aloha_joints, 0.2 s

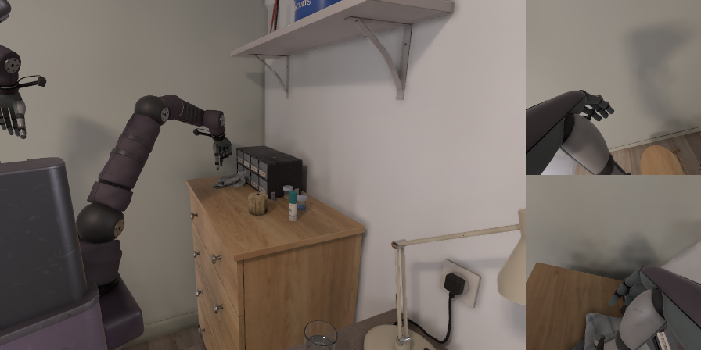R joints 45 13 -7 74 -7 40 -7, 390 -778 94, 0 0 -100, 69 -72 0, 30, tips 15 7 140, 15 69 141, 6 35 80, -9 33 70, -22 32 63. L joints -27 20 26 71 131 -81 -133, 484 -75 291, 0 0 -100, -100 0 0, 114, tips 15 24 137, 21 -109 141, 4 -109 141, -13 -110 136, -28 -111 118. Torso joints 457. Camera -785 -61 410, 74 -62 -26, -64 -77 0
[-0.470, 0.343, 0.451, 1.244, 2.289, -1.419, -2.314, 1.00, 0.015, 0.024, 0.137, 0.021, -0.109, 0.141, 0.004, -0.109, 0.141, -0.013, -0.110, 0.136, -0.028, -0.111, 0.118, 0.785, 0.224, -0.129, 1.299, -0.114, 0.702, -0.129, 0.27, 0.015, 0.007, 0.140, 0.015, 0.069, 0.141, 0.006, 0.035, 0.080, -0.009, 0.033, 0.070, -0.022, 0.032, 0.063, 0.457]

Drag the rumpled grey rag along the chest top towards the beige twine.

[-0.470, 0.343, 0.451, 1.244, 2.290, -1.420, -2.314, 1.00, 0.015, 0.024, 0.137, 0.021, -0.109, 0.141, 0.004, -0.109, 0.141, -0.013, -0.110, 0.136, -0.028, -0.111, 0.118, 0.803, 0.273, -0.122, 1.293, -0.084, 0.654, -0.164, 0.21, 0.015, 0.014, 0.140, 0.015, 0.067, 0.141, 0.006, 0.035, 0.080, -0.009, 0.033, 0.070, -0.022, 0.031, 0.063, 0.457]
